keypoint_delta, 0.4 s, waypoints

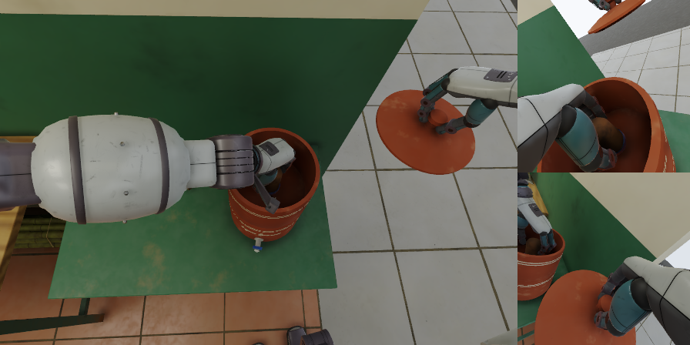R 403 497 359, -4 100 4, -66 -6 75, 19, tips 22 37 153, 30 77 154, 7 75 154. L 58 651 287, -1 100 0, -65 -1 -76, 57, tips 21 -19 153, 30 -97 155, 6 -97 155. Camera 925, 4 91 42, 100 -4 0

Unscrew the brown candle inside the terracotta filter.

R500497499491499512511501490t501515496i500490497m500495498 L499499500484500535519499470t500500500i500500500m500500500
